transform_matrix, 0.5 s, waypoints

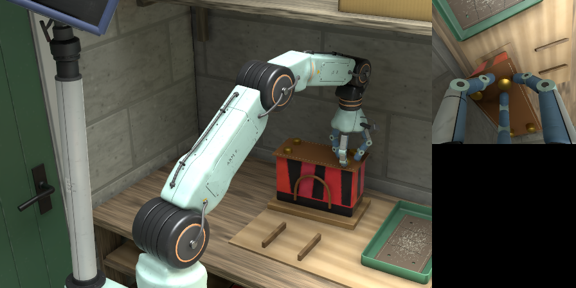R 623 -103 209, 0 1 -100, -63 77 1, 38, tips 0 -27 147, 23 14 147, -23 14 147. Base. Camera -788 -693 990, 73 53 -44, 57 -82 -5
matrix: -0.774 -0.633 -0.002 0.623 -0.633 0.774 0.005 -0.103 -0.002 0.005 -1.000 0.209; gripper: 0.038; thumb: 0.000 -0.027 0.147; index: 0.023 0.014 0.147; middle: -0.023 0.014 0.147
base: 0.000 0.000 0.000

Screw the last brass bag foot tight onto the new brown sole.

matrix: -0.348 -0.938 -0.003 0.623 -0.938 0.348 0.008 -0.103 -0.006 0.006 -1.000 0.203; gripper: 0.037; middle: -0.024 0.014 0.147
